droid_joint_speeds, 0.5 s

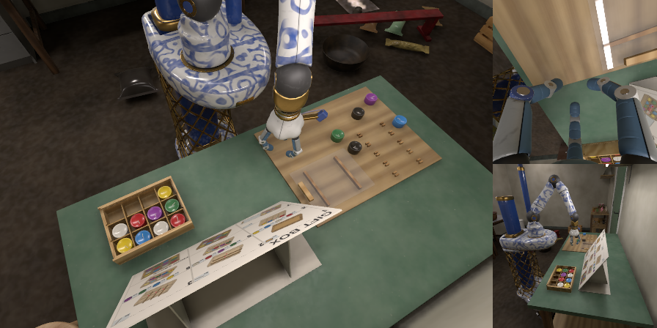R joints -34 33 -30 128 39 32 22, 398 61 870, -6 6 -100, 64 -76 -8, 44, tips 0 -30 147, 26 15 146, -26 15 147. Torso joints 568. Base. Camera 754 -242 1511, -46 25 -85, 47 88 0

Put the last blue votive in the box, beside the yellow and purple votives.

[-0.57, 0.17, -0.02, -0.37, -0.06, 0.16, 0.72, 0.69, 0.000, 0.000, 0.000, 0.000, 0.000, 0.000, 0.000, 0.000, 0.000, -0.001, 0.000, 0.000, 0.000]
